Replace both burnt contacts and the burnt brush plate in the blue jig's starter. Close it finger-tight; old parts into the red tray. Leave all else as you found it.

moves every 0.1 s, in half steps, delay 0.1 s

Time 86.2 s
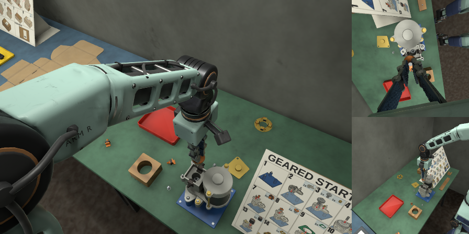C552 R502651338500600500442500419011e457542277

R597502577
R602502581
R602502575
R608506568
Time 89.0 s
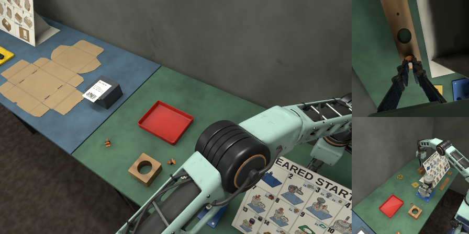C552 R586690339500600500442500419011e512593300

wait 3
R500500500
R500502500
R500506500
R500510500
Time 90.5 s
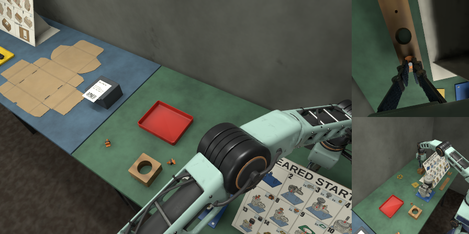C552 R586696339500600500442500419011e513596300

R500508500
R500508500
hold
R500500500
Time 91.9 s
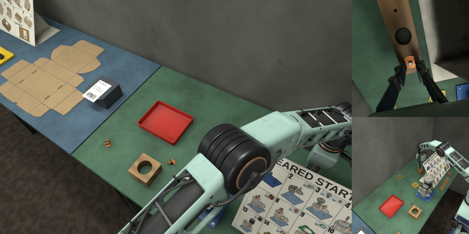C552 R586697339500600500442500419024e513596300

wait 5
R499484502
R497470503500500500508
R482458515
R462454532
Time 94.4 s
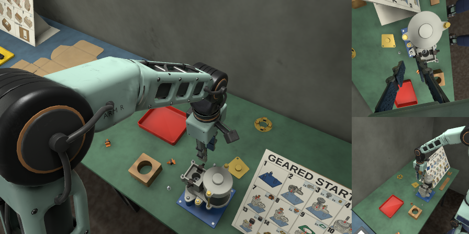C552 R503665342501600501442502419032e459545284

R490546493
R498540499
R500522500
hold
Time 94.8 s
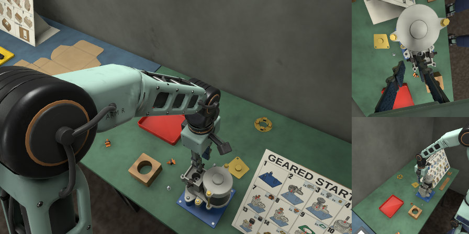C552 R502673341500600500442500419032e460547288

R500500500
hold
R500502500
R500512500
R500522500
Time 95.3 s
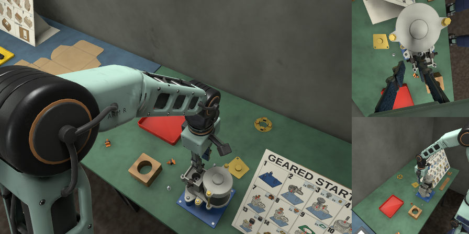C552 R501674341500600501442500419032e460547288

R500528500
R500526500
R500514500
R500504500
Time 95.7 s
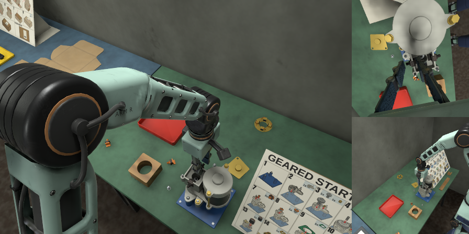C552 R502679341500600500442500419032e461549291

hold
hold
R500500500500500500484
hold
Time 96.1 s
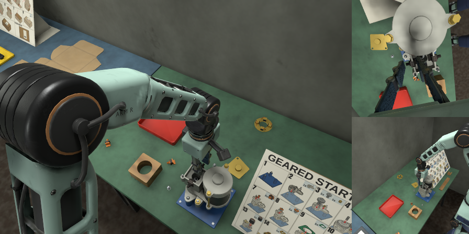C552 R501679341500600500442500419031e461549291

hold
hold
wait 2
R500490500500500500490
R500480500
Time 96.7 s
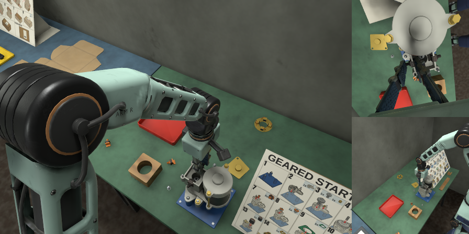C552 R501679341500600500442500419023e461549291

R500472500
R499468502498498499500
R499460502498494499500
R498452508500492500500
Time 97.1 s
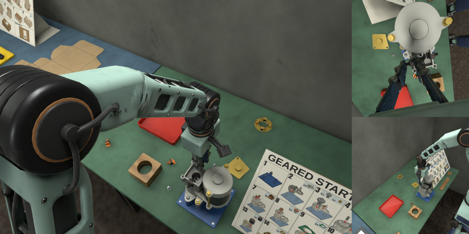C552 R501673341500600500443500418023e459547287

R490462526499490502500
R480480550499486502500
R466496579500482500500
R455504601500478500500
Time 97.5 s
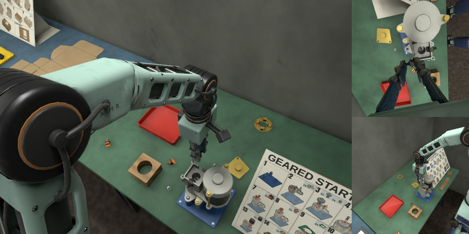C552 R498666349500600500450500413023e458548290

R453520609500476500500
R455538609502476501500
R458560600502476501500
R460576592503476499500
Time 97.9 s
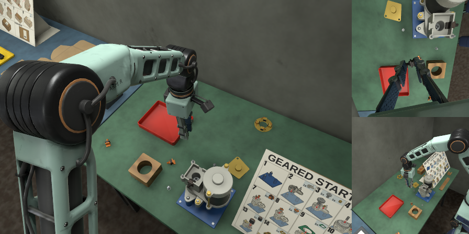C552 R488671372500600499467499406023e457559306

R464588585504476499500
R466590579504476501500
R471580571504480501500
R475566557503484499500
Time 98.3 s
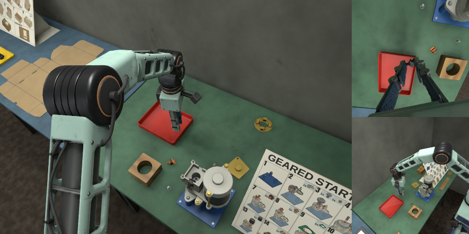C552 R480690390500600498484498401023e457576321

R487548534503490499500
R495536515
R501518504
R500504500502500501500
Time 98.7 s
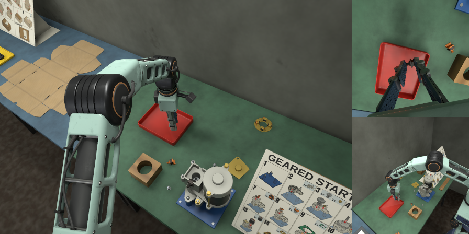C552 R477700397500600499490499400023e457583325

hold
hold
R494512498
R487526496
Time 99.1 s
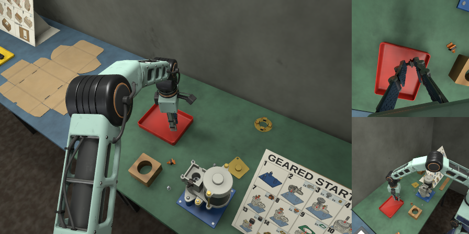C552 R477700397500600500490500400023e457583325

R489540496
R494544498
R500536500
R500522500
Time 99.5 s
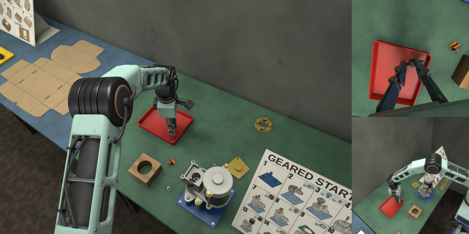C552 R475708396500600500490500400023e457588328

hold
hold
R500500500500500500510
hold
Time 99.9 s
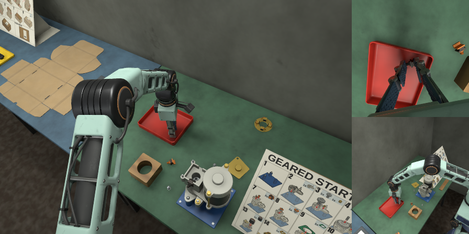C552 R475710396500600500490500400023e457588328

hold
hold
hold
hold
R500486500
